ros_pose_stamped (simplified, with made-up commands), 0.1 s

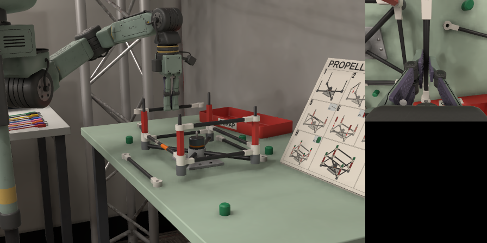R 589 -166 128, 0 0 -100, 22 98 0, 9. Base. Camera -239 -1395 389, 57 80 -21, 81 -58 -3
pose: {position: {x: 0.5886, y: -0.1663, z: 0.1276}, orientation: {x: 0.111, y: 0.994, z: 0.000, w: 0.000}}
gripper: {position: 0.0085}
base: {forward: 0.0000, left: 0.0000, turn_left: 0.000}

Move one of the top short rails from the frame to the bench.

pose: {position: {x: 0.5886, y: -0.1663, z: 0.0736}, orientation: {x: 0.111, y: 0.994, z: -0.002, w: 0.001}}
gripper: {position: 0.0000}
